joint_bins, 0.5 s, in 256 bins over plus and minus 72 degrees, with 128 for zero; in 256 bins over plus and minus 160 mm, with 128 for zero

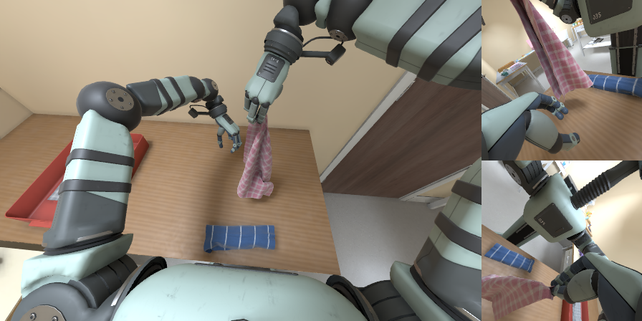R joints 142 15 52 79 -17 -92 -98, 398 -8 404, 8 15 -99, -91 42 -1, 0, tips 8 31 105, 16 37 104, 4 42 105, -8 36 47. L joints 116 12 35 64 6 -82 -92, 498 89 179, -35 12 -93, 31 95 0, 35, tips 13 -15 104, 20 -63 105, 5 -63 105, -8 -34 55. Torso joints 715. Base. Head 5 55. Camera 127 7 637, 57 5 -82, 9 -100 0

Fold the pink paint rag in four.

126 127 130 127 125 124 125 0 128 128 128 128 128 128 128 128 128 128 128 128 128 126 128 128 127 127 127 109 128 128 128 128 128 128 128 128 128 128 128 128 128 128 128 128 128 128
